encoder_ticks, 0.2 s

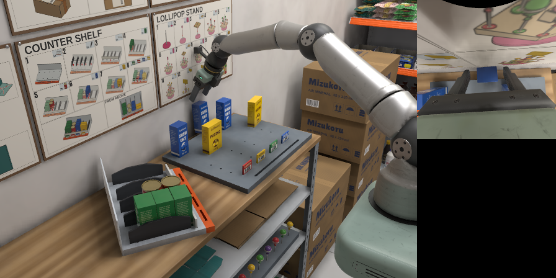R joints 27 61 27 50 -19 45 -10, 820 -184 164, 49 3 -87, 3 -100 -1, 70. Torso joints 580. Base. Camera -77 885 688, 56 -69 -45, -79 -61 -3
2352,2740,2357,2615,1838,2558,1930,70,580,0,0,2048

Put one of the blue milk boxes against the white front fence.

2352,2741,2356,2619,1837,2552,1930,70,579,0,0,2048
